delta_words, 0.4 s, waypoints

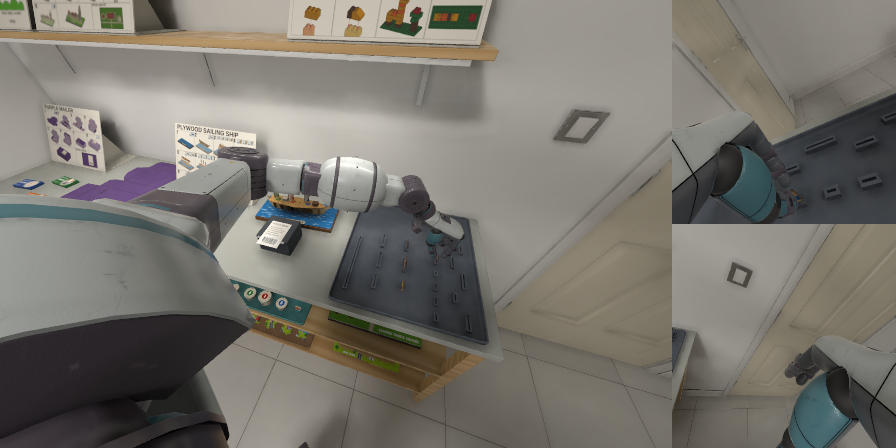R 556 143 93, 0 100 0, 74 0 68, 119, tips 21 -14 152, 30 130 154, 6 130 155. L 340 581 466, 9 100 -4, -99 9 8, 0, tips 22 -43 154, 24 -72 155, 9 -54 93. Base. Head 48 44. Camera 639, 0 69 72, 100 0 0

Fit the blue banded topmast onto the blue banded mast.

R right 0 L down 11 tipaway 0t500492500i500508499m500500499 B500500500
